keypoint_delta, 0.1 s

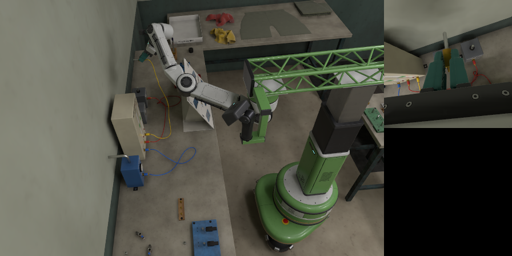R -342 959 1415, -67 74 5, 8 1 100, 13. Base. Camera 2252, -5 74 67, 100 6 0

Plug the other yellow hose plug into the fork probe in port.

R501529544498497519498497494 B500500500
